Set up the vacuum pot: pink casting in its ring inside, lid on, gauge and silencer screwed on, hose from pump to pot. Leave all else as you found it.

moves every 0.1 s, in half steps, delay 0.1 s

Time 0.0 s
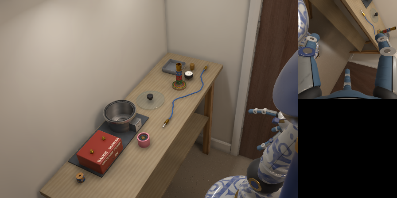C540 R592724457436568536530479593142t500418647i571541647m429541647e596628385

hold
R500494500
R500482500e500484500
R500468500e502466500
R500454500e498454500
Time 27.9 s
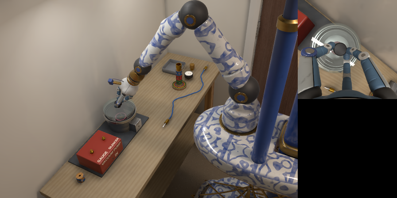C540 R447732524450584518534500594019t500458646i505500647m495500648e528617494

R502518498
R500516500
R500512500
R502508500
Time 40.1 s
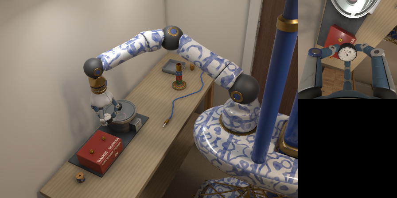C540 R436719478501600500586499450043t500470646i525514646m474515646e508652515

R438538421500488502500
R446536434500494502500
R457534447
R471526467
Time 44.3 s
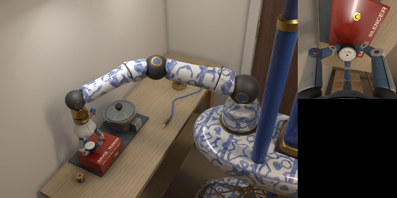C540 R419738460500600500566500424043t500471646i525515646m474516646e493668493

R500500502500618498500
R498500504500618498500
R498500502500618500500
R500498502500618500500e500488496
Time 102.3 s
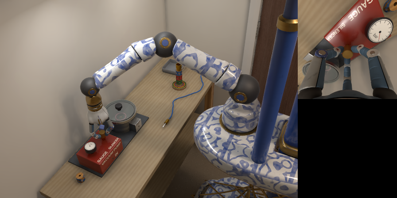C540 R430738479500600500404500527021t500482646i517509646m484509646e503649502

R496498500500616500500
R496498500500616500500e500488480
R496498500500618500500
R496498500500618500500
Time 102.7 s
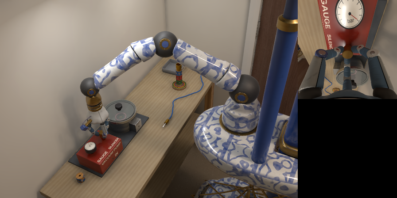C540 R430738478500600500455500589021t500482646i517509646m484509646e503646497

R496498500500616500500
R496498502500616500500
R498498502500616500500e500490480
R498498502500618500500
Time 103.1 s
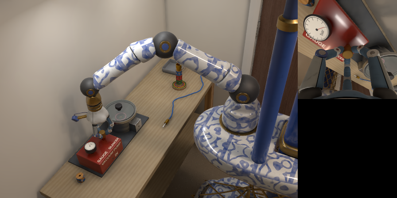C540 R430738478500600500536500593021t500482646i517510646m484509646e503643492

R498498502500612500500
R498498502500584500500
R498498502500550500500
R498498502500522500500
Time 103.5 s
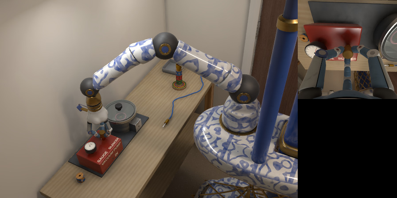C540 R430738478500600500587500550021t500483646i517510646m484509646e503641487

R498498502500508500500
hold
hold
R500500500500500500500
hold
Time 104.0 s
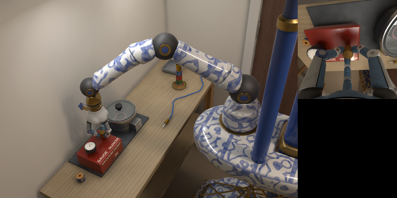C540 R429738478500600499590500544021t500483646i517510646m484509646e503641486

hold
hold
R500500500500500500500
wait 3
Rt500516492i480488488
R500498502500496500500t500508496i490494495m510494495
R498498502500492500500t500499500i499500500m500500501
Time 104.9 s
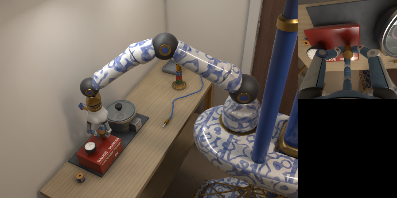C540 R430738478500600499590500543021t500483646i517510646m484509646e503641486

R498498502500488502500i501500500m499501500
R500498502500480502500t500499500i502500500
R500500500502460500500t500498500i502500500m500501499
R500500500502438500500t500497500i503501500m499502499
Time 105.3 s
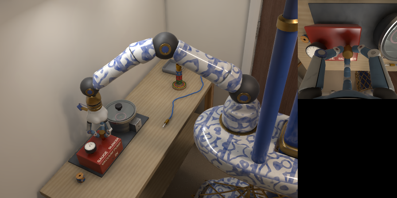C540 R429738478500600499584500554026t500480647i519511646m481510647e503641487

R500500502500414500500t500496500i503502500m498502499
R502500502500398502500t500498500i501501500
R500500500500390502500t500498500e501510530
R500498498500388500500
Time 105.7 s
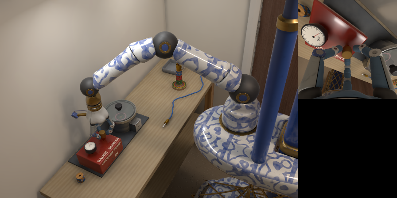C540 R429738479500600500545500590032t500477647i521512646m480512646e503642490

R500498500500388500500t500498500
R500500500500388502500i501500500
R502500500500388502500
R500500500500388500500e499518528
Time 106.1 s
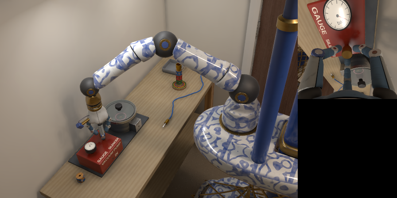C540 R429738478500600500466500594033t500475647i521512646m479512646e503645495

R500500500500388500500m499500500
R500500502500388500500
R502498500500388502500
R500500498500388502500
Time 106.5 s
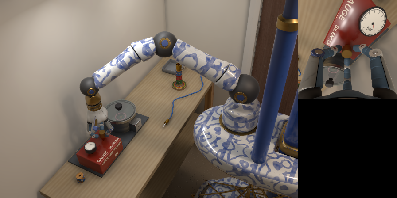C540 R429738479500600500405500532034t500475647i522512646m479512646e503648500

R500500500500388500500e498522522
R500500500500388500500
R500500502500388502500
R502500500500388502500
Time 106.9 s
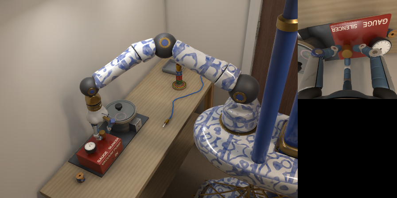C540 R429738478500600500407500463034t500475647i522512646m478512646e503651505

R500500498500388502500e496520516
R500500500502388500500
R500500500502388500500
R500498500500388502500e498520516
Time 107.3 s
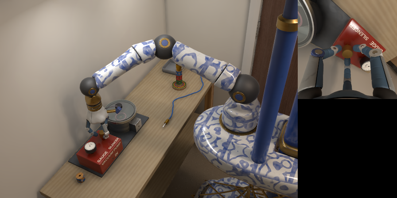C540 R429738479500600500472500404034t500475647i522512646m478512646e502655508

R500500500500388502500
R502500502500396502500
R502500500500434500500
R500500500500474500500
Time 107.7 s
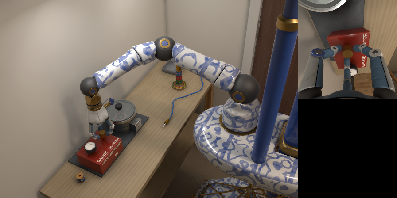C540 R429738478500600500545500411034t500475647i522512646m478512646e502658511

hold
hold
Rt500503500i498499500m501499500
Rt500505500i496498500m503498500
Rt500505500
